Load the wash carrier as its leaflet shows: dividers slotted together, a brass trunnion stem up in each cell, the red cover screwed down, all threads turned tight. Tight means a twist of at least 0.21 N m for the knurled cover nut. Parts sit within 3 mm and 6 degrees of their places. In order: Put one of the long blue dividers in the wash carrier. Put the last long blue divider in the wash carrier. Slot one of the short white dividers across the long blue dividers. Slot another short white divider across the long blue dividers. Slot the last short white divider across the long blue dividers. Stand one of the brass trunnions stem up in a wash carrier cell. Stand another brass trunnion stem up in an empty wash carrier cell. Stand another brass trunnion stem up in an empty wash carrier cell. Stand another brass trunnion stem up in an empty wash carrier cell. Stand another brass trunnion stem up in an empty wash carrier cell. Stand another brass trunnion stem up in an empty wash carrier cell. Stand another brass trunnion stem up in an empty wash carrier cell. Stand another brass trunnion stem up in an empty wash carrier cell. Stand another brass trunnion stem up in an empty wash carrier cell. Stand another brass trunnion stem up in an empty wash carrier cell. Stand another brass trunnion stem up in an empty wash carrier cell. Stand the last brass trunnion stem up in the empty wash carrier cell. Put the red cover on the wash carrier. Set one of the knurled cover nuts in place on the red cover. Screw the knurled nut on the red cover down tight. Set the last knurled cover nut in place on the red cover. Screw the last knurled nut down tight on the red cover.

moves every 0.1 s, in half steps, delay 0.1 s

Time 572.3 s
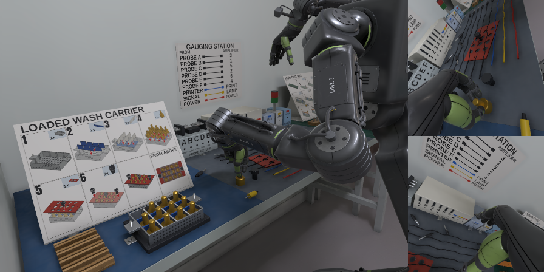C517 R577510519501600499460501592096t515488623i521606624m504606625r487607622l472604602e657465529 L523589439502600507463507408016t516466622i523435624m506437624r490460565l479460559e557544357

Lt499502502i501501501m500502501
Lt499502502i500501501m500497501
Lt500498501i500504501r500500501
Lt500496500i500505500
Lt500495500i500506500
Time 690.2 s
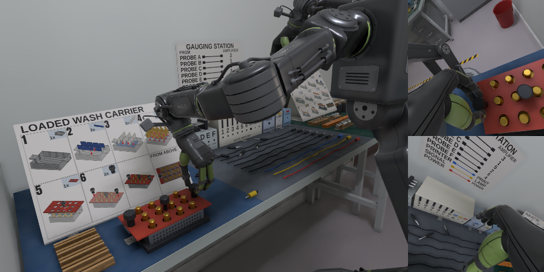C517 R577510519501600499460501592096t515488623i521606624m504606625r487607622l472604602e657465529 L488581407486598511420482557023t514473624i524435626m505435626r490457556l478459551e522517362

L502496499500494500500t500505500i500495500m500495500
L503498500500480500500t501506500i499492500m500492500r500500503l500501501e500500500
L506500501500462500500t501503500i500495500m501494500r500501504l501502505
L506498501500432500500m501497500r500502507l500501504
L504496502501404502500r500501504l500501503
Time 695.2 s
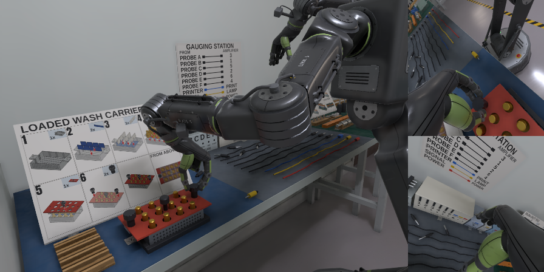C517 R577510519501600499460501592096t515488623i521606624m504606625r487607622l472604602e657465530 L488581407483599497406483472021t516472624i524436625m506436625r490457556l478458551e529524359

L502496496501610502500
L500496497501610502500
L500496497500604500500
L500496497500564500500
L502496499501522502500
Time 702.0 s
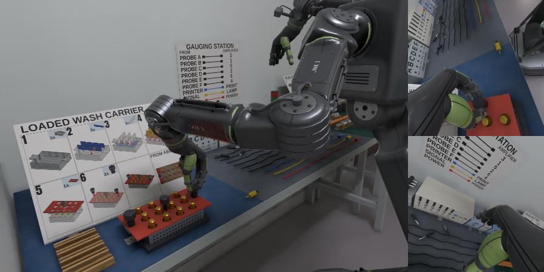C517 R577510519501600499460501592096t515488623i521606624m504606625r487607622l472604602e657465529 L488582407488599489434484426019t519470624i523435625m504438625r490459557l478459551e537529356

L503496498500578500500t499460480i498523491m501518491r500498499
L503496498500578500500
L503496498498578501500
L504496495498580501500t495460480
L503496493500574500500
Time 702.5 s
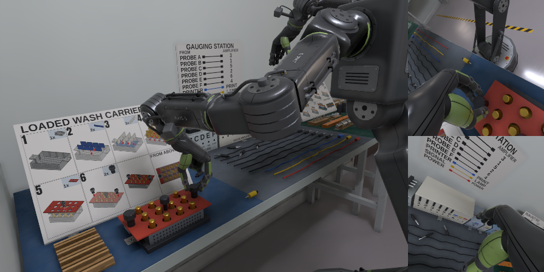C517 R577511519501600499460501592096t515488623i521606624m504606625r487607622l472604602e657465530 L488582408483599500402483490018t523469624i526436625m505438625r490457556l478458551e526522360

L502496496500546500500
L502496496t491461480
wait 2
Lt495469487i495517494m500512494
Lt496489497i498506498m500504498
Lt500501500i501499500m500499500
L502494496498500501500t500503500i502498500m501497500
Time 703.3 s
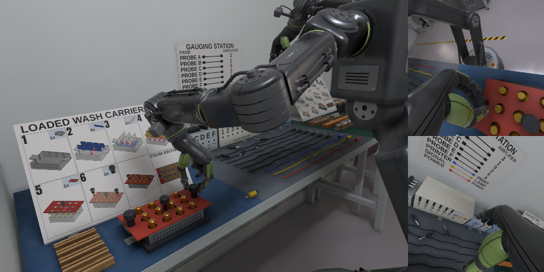C517 R577510519501600499460501592096t515488623i521606624m504606625r487607622l472604602e657465529 L488582408484599503402483509018t525469624i525434625m504438625r490457556l478458551e524520361

L508480497498492501500t499505500i501496500m501495500e504494492
L516464498500478503500t495517500i499484500m501483500r500502504l500500503e512498486
L528454502501464502500t493516500i498488500m501483500r500501503l500501503
L538450505500452500500t493511500i498492500m501489500r500502507l501502506
L542450504500448500500t495503500r500500504
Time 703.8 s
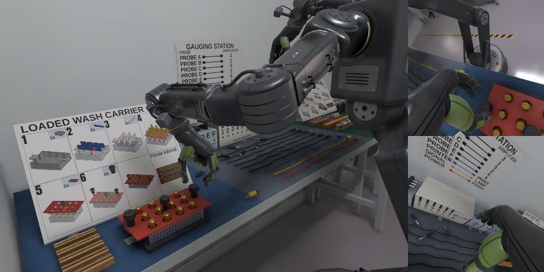C517 R577510519501600499460501592096t515488623i521606624m504606625r487607622l472604602e657465529 L492574407483598500402483490050t519485624i525421625m506421625r490458559l478459554e530521357

L542450504500446500500i499500500r500500504l500500503
L542450504500446497500t498499500r500500502l500500502
L540450504500448497500r500500502l500500502
L540450504500448500500l501501502
L540450504500448500500r500501501e539506482
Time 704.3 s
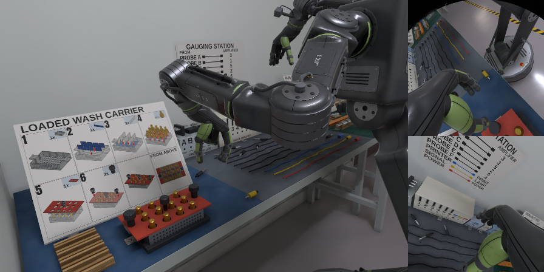C517 R577510519501600499460501592096t515488623i521606624m504606625r487607622l472604602e657465529 L503560409486599492419484444051t515486624i524420625m506420625r490459564l479460559e541526352

L537456503500452500500r500501501
L531464503500462500500r500501501
L518480502500478500500
L506492501
hold
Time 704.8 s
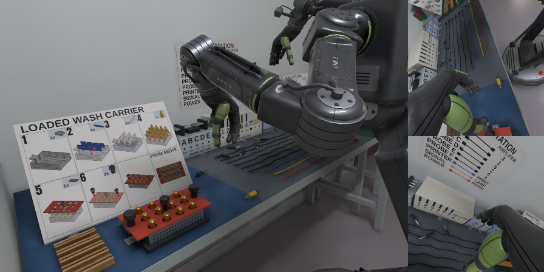C517 R577510519501600499460501592096t515488623i521606624m504606625r487607622l472604602e657465529 L511552409489599488442484420051t515486624i524420625m506420625r490460566l479461560e547527349

hold
hold
hold
hold
hold
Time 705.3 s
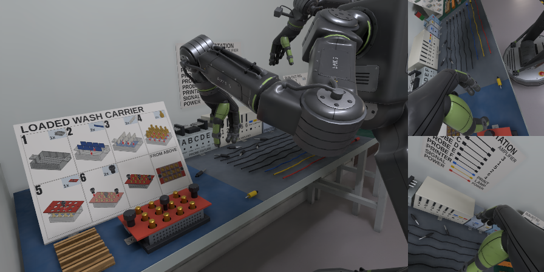C517 R577510519501600499460501592096t515488623i521606624m504606625r487607622l472604602e657465529 L510552409489599488442484420051t515486624i524420625m506420625r490460566l479461560e547527349

hold
hold
hold
hold
hold
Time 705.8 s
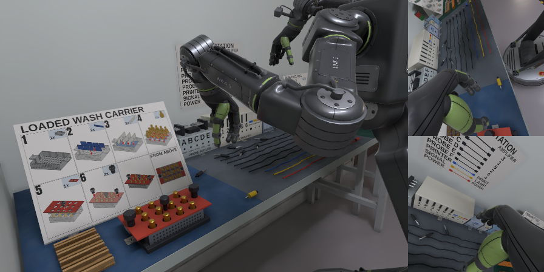C517 R577510519501600499460501592096t515488623i521606624m504606625r487607622l472604602e657465529 L510552409489599488442484420051t515486624i524420625m506420625r490460566l479461560e547527349

done
